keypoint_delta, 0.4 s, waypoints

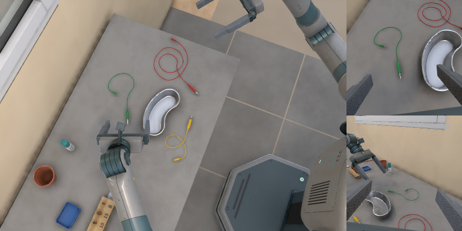R 119 977 630, -87 29 -41, -37 16 91, 128. L -154 1159 325, 2 76 65, 100 -3 0, 128. Camera 2119, 0 96 30, 100 0 0

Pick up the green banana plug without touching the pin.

R500500500500500500500500500 L493498505487519489487511473
